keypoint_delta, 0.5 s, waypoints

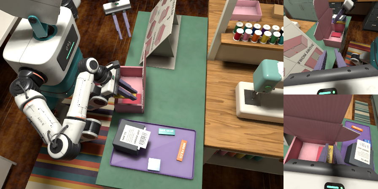R -58 893 505, 61 79 -4, -6 0 -100, 21. L -104 855 823, 25 64 -72, -94 0 -33, 34. Base. Camera 1016, -2 87 49, 100 2 0

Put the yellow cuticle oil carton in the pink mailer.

R518502596500499482503500524 L500500500500500500500500500 B500500500
